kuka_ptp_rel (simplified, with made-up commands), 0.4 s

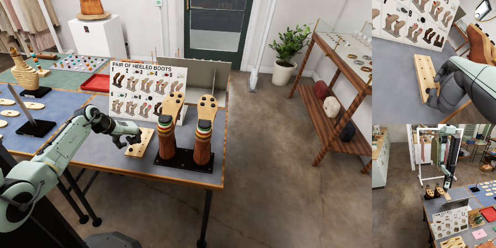R joints -104 -4 93 -28 -64 52, 41 456 53, 0 0 -100, 52 86 0, 10, tips 22 36 129, 23 77 130, 8 53 89, -13 49 80. Torso joints 800. Base. Camera 500 -42 714, -27 71 -65, 93 36 1

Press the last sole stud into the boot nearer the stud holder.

PTP_REL {A1 0.02, A2 0.13, A3 -1.79, A4 -0.38, A5 1.46, A6 0.86}
GRIP(10.1)
